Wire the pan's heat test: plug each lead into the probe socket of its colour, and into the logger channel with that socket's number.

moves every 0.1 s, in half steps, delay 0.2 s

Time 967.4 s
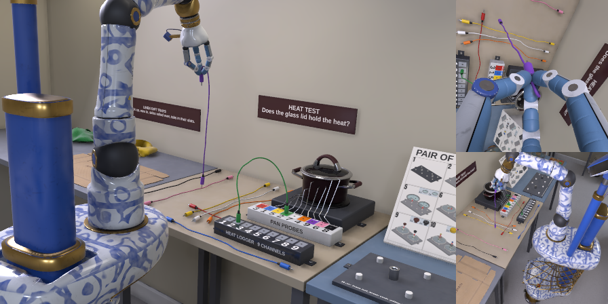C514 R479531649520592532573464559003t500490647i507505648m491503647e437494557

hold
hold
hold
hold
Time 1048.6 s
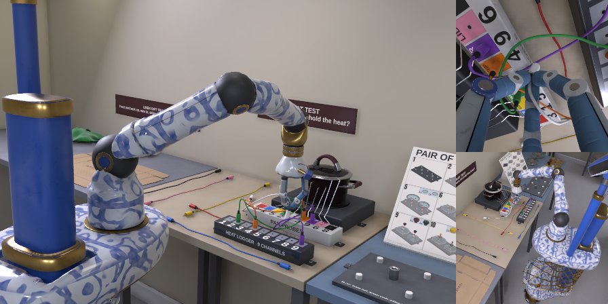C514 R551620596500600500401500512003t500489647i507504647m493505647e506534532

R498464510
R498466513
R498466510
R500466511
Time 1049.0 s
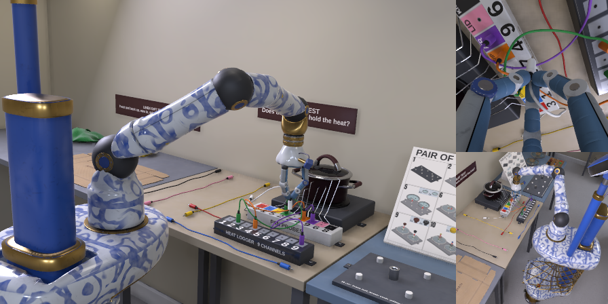C514 R551613598500600500401500512003t500489647i507504647m492505647e505531533

R502470514
R505476520
R512486524
R515494527
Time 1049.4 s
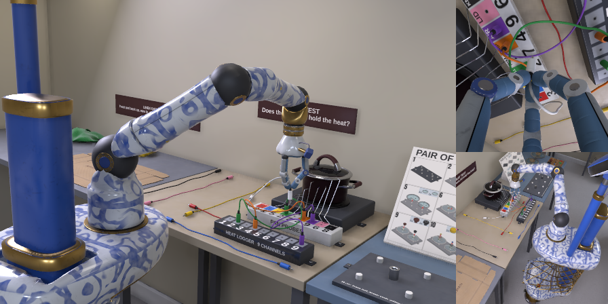C514 R551607600500600500401500512003t500489647i507504647m492505647e504530534

R516500532
R517500533
R519498532
R518498530
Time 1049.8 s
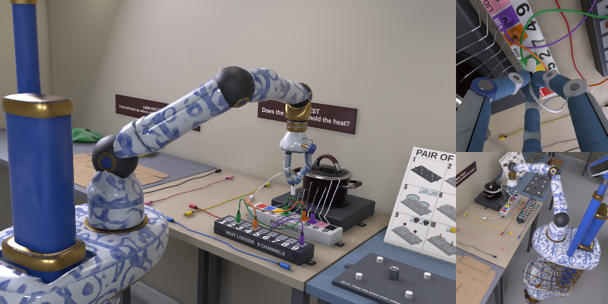C514 R554606606500600500401500512003t500489647i507504647m492505647e506532540

R515498524
R509498519
R504500510
hold
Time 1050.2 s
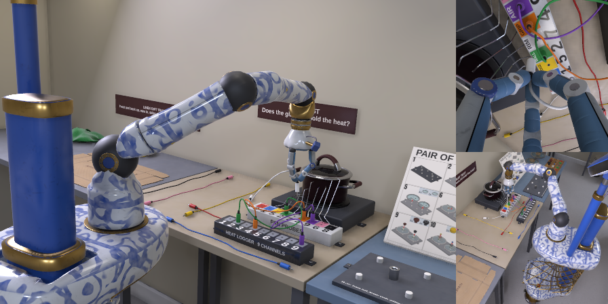C514 R558605613500600500401500512003t500489647i507504647m492505647e508536548

hold
hold
hold
R500508500
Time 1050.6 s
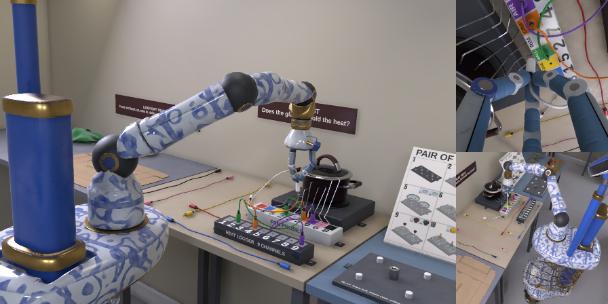C514 R558605613500600500401500512003t500489647i507504647m492505647e508536548

R499516499e506510492
R497526497
R497534494
R496538496
R494536497
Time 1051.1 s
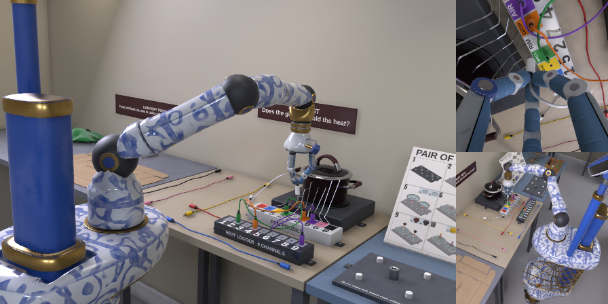C514 R558609613500600500401500512003t500489647i507504647m492505647e509537547

R496534496
R496532493
R495524486
R494512476
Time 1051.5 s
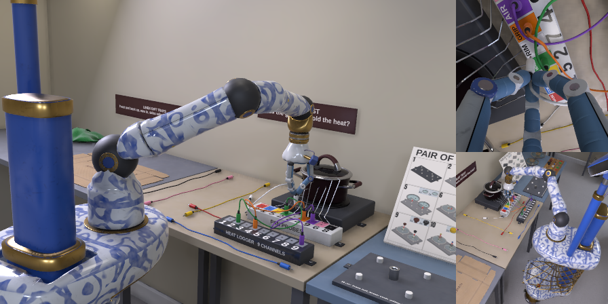C514 R557617612500600500401500512003t500489647i507504647m492505647e510539546

R495504469
R497500470
R499498487
R501498507
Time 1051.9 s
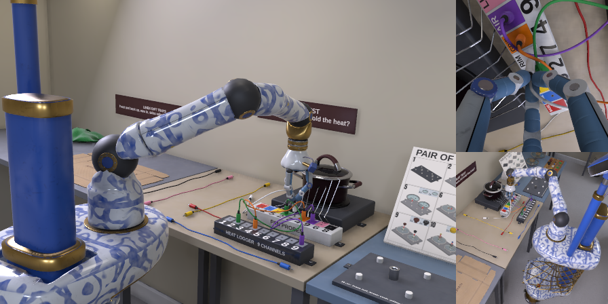C514 R556620607500600500401500512003t500489647i507504646m492505647e510538541

R501498518500500500500
R501498518
R500498511
R501500504
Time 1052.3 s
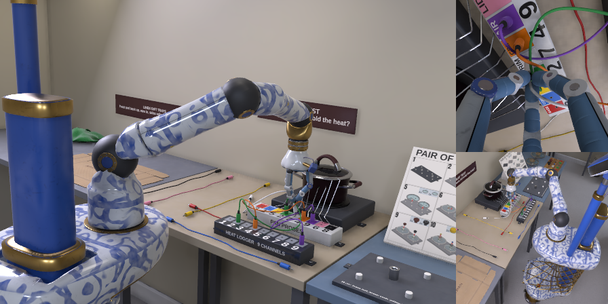C514 R556620607500600500401500512003t500489647i507504647m492505647e510538542

hold
hold
hold
hold
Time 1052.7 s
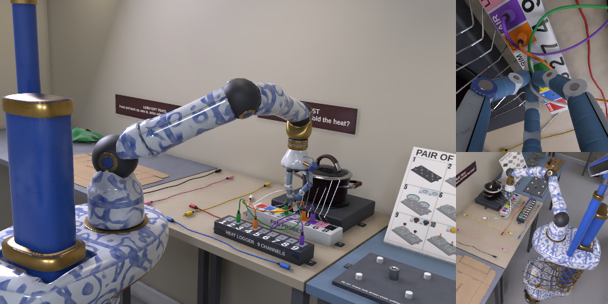C514 R556620609500600500401500512003t500489647i507504647m492505647e510539543

R497498497
R494498494
R493498493
R493500493
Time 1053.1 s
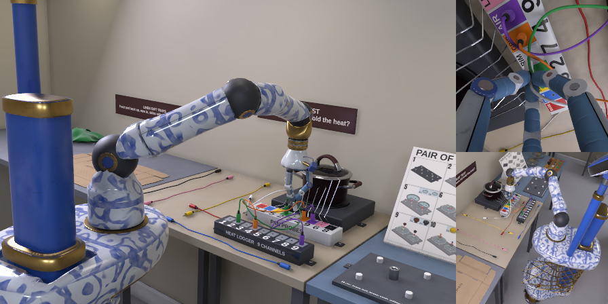C514 R556620609500600500401500512003t500489647i507504647m492505647e510539543

R496500496
hold
hold
hold
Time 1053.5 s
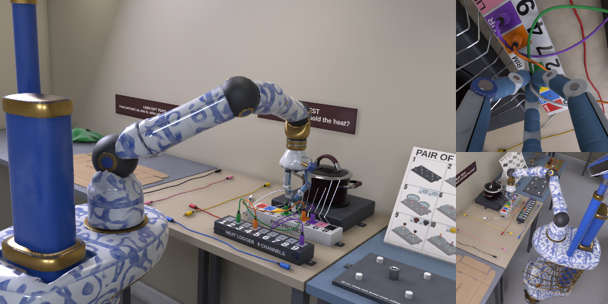C514 R555620607501600500401501512003t500489647i507504647m492505647e509538542

R500502500e504508496
R503506500
R504508502
R504506502
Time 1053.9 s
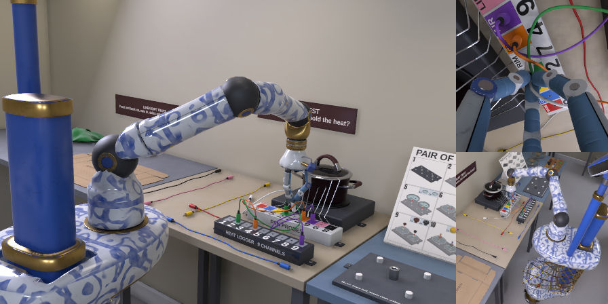C514 R555620607500600500401500512003t500489647i507504647m492505647e510539541

R504504504
R507504504
R508502506
R507502504
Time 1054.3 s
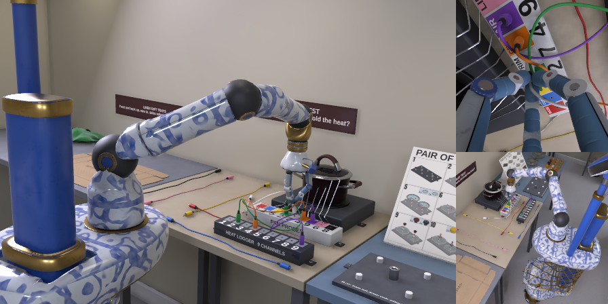C514 R556621608500600500401500512003t500489647i507504647m493504647e511540542

hold
hold
R500500500
hold
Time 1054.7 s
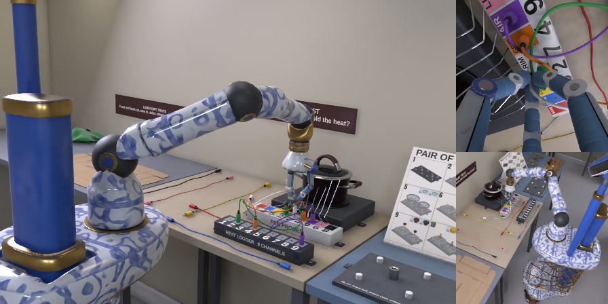C514 R557621609500600500401500512003t500489647i507504647m493504647e511541543

hold
R500504500
R501506499
R501510499
R502512496t500501499
R502512496t500502499
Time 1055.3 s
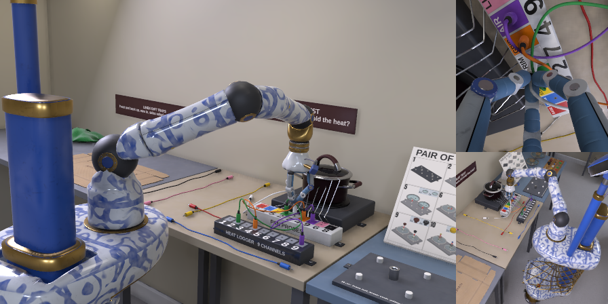C514 R557622609501600500401500512002t500489647i507504647m493504647e511541543

R500512497t500503498m502498500
Rt500505498i500499501
Rt500505498i500498501m504497499
Rt500506498i501497502m505497498
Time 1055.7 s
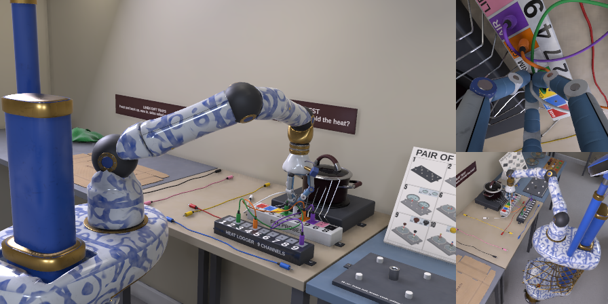C514 R557623608500600500401500512003t500489647i507505646m492505647e511541543

hold
hold
Rt500501499i502499500m501500498
Ri503499500m501500497
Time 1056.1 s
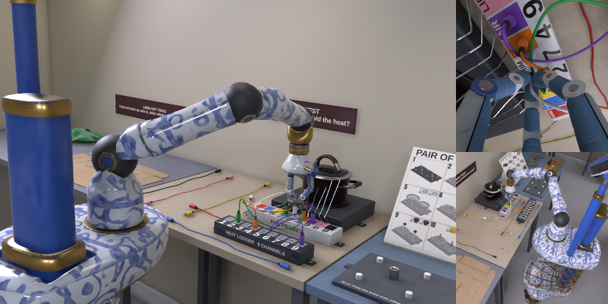C514 R557623608500600500401500512002t500489647i506505647m492504648e511541543

R501508499t500503498i505498499m502500496
R503508494t500504497i506498500m503499496
R503510492t500505497i506497501
R503516492t500506497i506496503m502499500
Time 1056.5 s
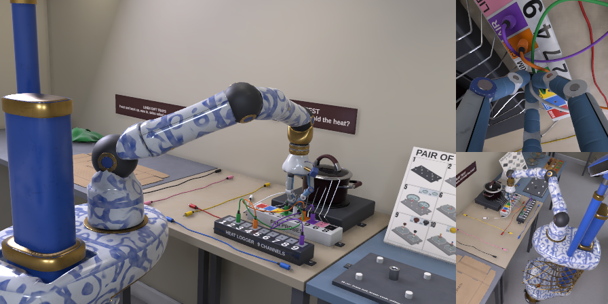C514 R557623608500600500401500512002t500489647i506505645m493504646e511541543

R502522493
R502528496t500500501i498498502m500498503
R501528499t500499502i495497501m501496502
R501516499t500498504i491497500m503494502
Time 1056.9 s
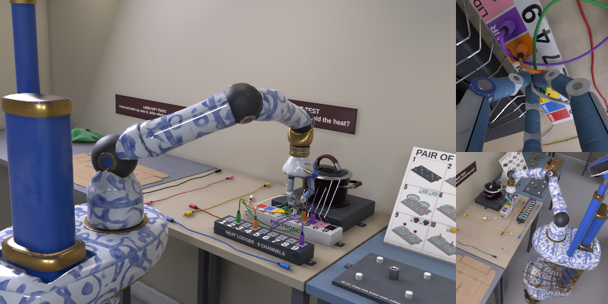C514 R557625606501600500401500512003t500491645i510505647m493505645e511542542

R501510499t500499503i490497499m503495501
R504504499t500500501i489498497m504496500
R504500499t500501498i489498494m505497497
Rt500502496i501501498m502502497
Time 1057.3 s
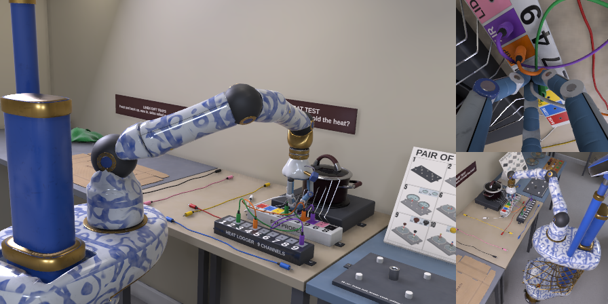C514 R557626606501600500401501512003t500489649i508504649m491503649e511542542

Rt500503494i506504499m499505498
Rt500503493i509505499m498507498
R500500500i507503498m501504497
Rt500500501i500499498m504500495
